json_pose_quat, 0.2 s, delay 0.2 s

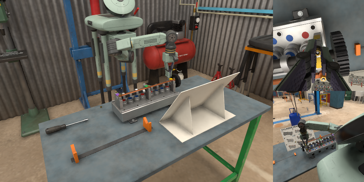R 689 74 178, 0 0 -100, 20 98 0, 6. Base. Camera 1552 -669 652, -77 44 -47, 51 86 -3
{"arm": {"position": [0.689, 0.074, 0.178], "rotation": [0.000, 0.102, 0.995, 0.000], "gripper": 0.006}, "base": [0.000, 0.000, 0.000]}

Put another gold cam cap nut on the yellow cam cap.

{"arm": {"position": [0.689, 0.074, 0.176], "rotation": [0.001, 0.499, 0.866, 0.000], "gripper": 0.005}}
